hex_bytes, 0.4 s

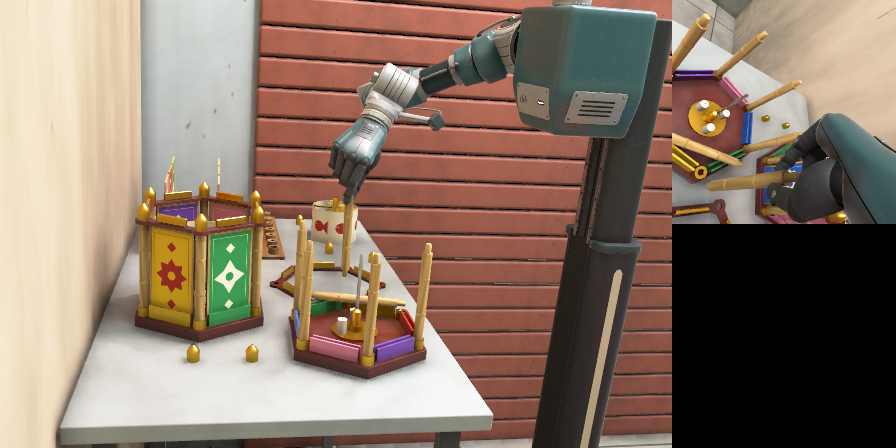R 46 290 1187, -25 96 9, -34 0 -94, 3, tips 16 33 124, 16 58 125, 7 45 63, -10 43 56, -22 42 51. Base. Camera 514, 2 28 96, 100 -7 0

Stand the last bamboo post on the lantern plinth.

8BE88F8DE7D88047BAFFF800800800800800800800800800800800800800800800800800800
